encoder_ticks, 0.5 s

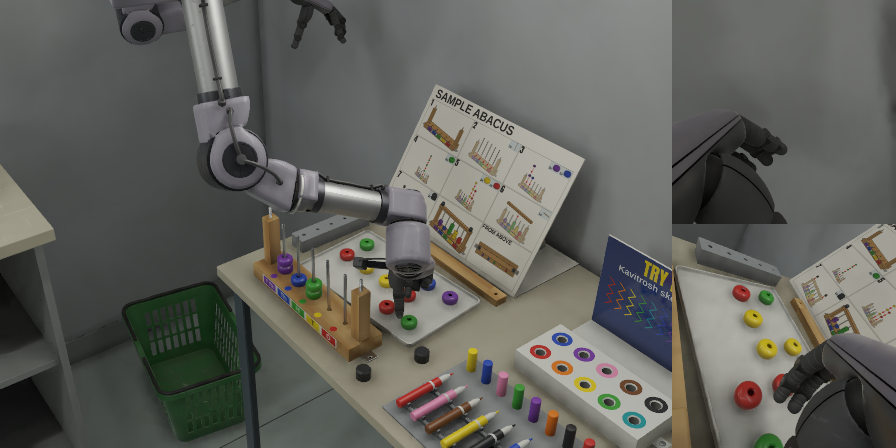R joints -8 27 76 69 -60 -84, 327 -377 61, 0 0 -100, 50 86 0, 43, tips 15 18 125, 23 76 125, 5 75 125, -11 40 66, -27 38 59. L joints -10 18 121 13 -73 10, 425 337 290, 0 0 -100, -100 0 0, 96, tips 15 12 123, 26 -105 124, 5 -106 125, -16 -106 122, -40 -102 103. Torso joints 708. Base. Camera -230 -1516 1073, 29 78 -55, 93 -36 0
1960,2360,2913,2832,1366,1090,43,15,18,125,23,76,125,5,75,125,-11,40,66,-27,38,59,1936,2258,3421,2196,1221,2158,96,15,12,123,26,-105,124,5,-106,125,-16,-106,122,-40,-102,103,708,0,0,2048

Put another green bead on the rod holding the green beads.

2017,2348,2817,2837,1362,1032,43,15,18,125,23,75,125,5,75,125,-12,41,65,-27,38,59,1936,2259,3420,2198,1221,2159,96,15,12,123,26,-105,124,5,-106,125,-16,-106,122,-40,-102,103,708,0,0,2048
